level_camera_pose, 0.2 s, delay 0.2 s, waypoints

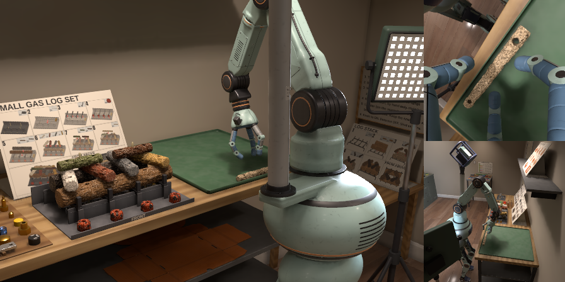R 149 545 1622, 24 93 -29, -64 38 67, 57, tips 0 -37 147, 32 19 147, -32 19 146. Base. Camera 636, 1 30 95, 100 -3 0
R537636655524593471436538567057t500500500i500500500m500500500 B500500500

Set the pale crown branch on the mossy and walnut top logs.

R539644657524593471440538570057i501500499m500501500
